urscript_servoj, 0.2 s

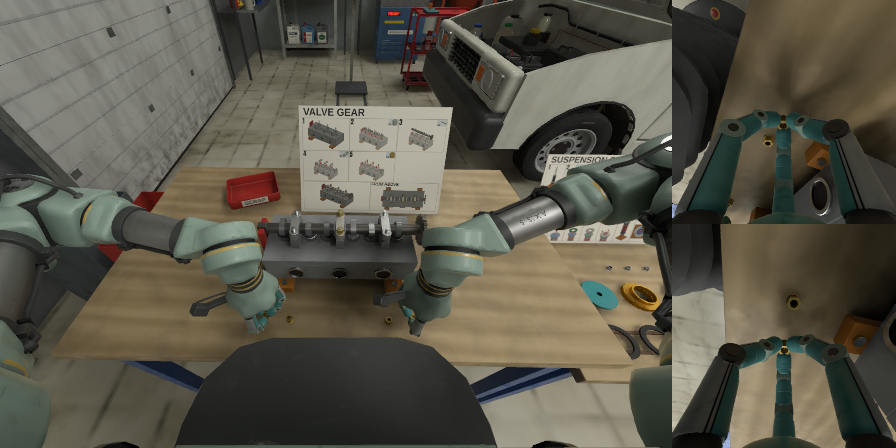R joints 97 38 -121 140 -131 82 -81, 317 -166 881, 0 0 -100, 95 -32 0, 8, tips 0 -11 146, 10 6 146, -11 6 146. L joints 85 40 -105 138 -136 97 127, 324 153 881, 0 0 -100, 55 84 0, 8, tips 0 11 146, 12 -6 146, -10 -6 146. Torso joints 382. Base. Head 0 48. Camera 105 0 1415, 67 0 -74, 0 -100 0
servoj([1.6974, 0.6607, -2.1139, 2.4396, -2.2867, 1.4227, -1.4080]) # right
rq_move(241) # right
set_thumb([0.000, -0.011, 0.146]) # right
set_index([0.010, 0.006, 0.146]) # right
set_middle([-0.011, 0.006, 0.146]) # right
servoj([1.4793, 0.6914, -1.8274, 2.4039, -2.3746, 1.6991, 2.2216]) # left
rq_move(241) # left
set_thumb([0.000, 0.011, 0.146]) # left
set_index([0.012, -0.006, 0.146]) # left
set_middle([-0.010, -0.006, 0.146]) # left
set_torso([0.382])
set_base([0.000, 0.000, 0.0000])
set_head([-0.0015, 0.8360])

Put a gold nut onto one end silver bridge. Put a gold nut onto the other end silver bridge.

servoj([1.8301, 0.6682, -2.0534, 2.4319, -2.0986, 1.4366, -1.5681]) # right
rq_move(255) # right
set_thumb([0.000, -0.002, 0.142]) # right
set_index([-0.001, 0.000, 0.140]) # right
set_middle([0.000, 0.000, 0.139]) # right
servoj([1.5715, 0.6967, -1.7177, 2.4171, -2.2401, 1.7797, 2.2706]) # left
rq_move(255) # left
set_thumb([0.000, 0.002, 0.142]) # left
set_index([0.000, 0.000, 0.139]) # left
set_middle([0.002, 0.001, 0.139]) # left
set_base([0.000, 0.000, -0.0001])
set_head([-0.0032, 0.8339])
